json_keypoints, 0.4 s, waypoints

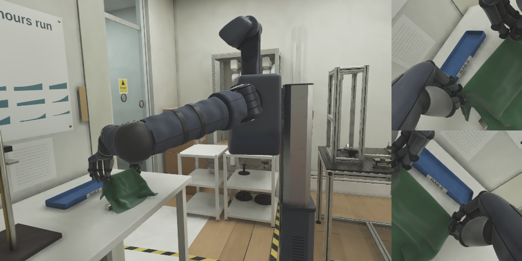R 534 18 115, 11 -4 -99, 99 -6 11, 0, tips 19 51 120, 22 60 127, 5 38 120, -12 50 119, -28 49 109. L 586 164 113, 11 -4 -99, -81 58 -11, 0, tips 20 -43 123, 23 -56 127, 5 -41 122, -12 -46 120, -28 -49 109. Base. Camera 1 976 421, 26 -95 -14, -97 -26 -4
{"right": {"points": [520.3, 23.3, 233.8, 523.7, 18.9, 113.5, 543.5, 17.8, 115.8], "thumb": [18.6, 50.5, 120.3], "index": [22.0, 59.6, 127.4], "middle": [5.0, 38.3, 119.7], "ring": [-11.8, 50.2, 119.4], "little": [-28.0, 48.7, 109.2]}, "left": {"points": [572.9, 169.4, 232.4, 577.9, 170.2, 112.0, 594.0, 158.7, 114.3], "thumb": [20.4, -43.4, 123.3], "index": [23.4, -55.8, 127.2], "middle": [5.0, -40.9, 122.0], "ring": [-11.9, -45.6, 120.0], "little": [-27.8, -49.0, 109.0]}, "base": [0.0, 0.0, 0.000]}

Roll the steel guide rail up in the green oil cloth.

{"right": {"points": [566.2, 6.9, 197.6, 563.6, 5.0, 77.2, 583.5, 3.8, 78.5], "thumb": [20.6, 77.6, 102.2], "index": [18.9, 29.8, 113.8], "middle": [4.9, 37.8, 119.4], "ring": [-11.7, 50.1, 119.3]}, "left": {"points": [618.0, 152.7, 196.8, 616.7, 156.0, 76.5, 633.0, 144.4, 77.6], "thumb": [18.1, -61.6, 114.7], "index": [19.7, -35.5, 119.2], "middle": [5.0, -41.1, 122.2], "ring": [-11.9, -44.8, 120.3], "little": [-27.7, -49.4, 109.0]}}
